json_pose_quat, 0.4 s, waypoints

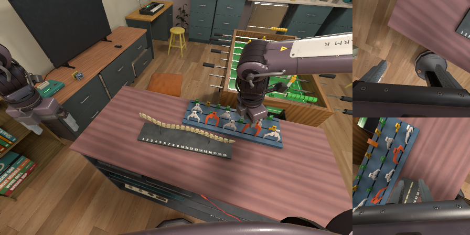R 458 -333 230, 4 -34 -94, -99 -10 0, 32. L 473 367 264, 0 0 -100, 0 -100 0, 110. Base. Head -7 50. Camera 133 -8 677, 64 -7 -77, -11 -99 0
{"right": {"position": [0.458, -0.333, 0.230], "rotation": [0.115, 0.731, -0.660, 0.129], "gripper": 0.032}, "left": {"position": [0.473, 0.367, 0.264], "rotation": [0.001, 1.000, 0.000, -0.001], "gripper": 0.110}, "base": [0.000, 0.000, 0.000], "head": [-0.114, 0.869]}

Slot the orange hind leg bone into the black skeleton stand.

{"right": {"position": [0.474, -0.383, 0.218], "rotation": [0.101, 0.867, -0.443, 0.204]}, "left": {"position": [0.473, 0.366, 0.264]}}
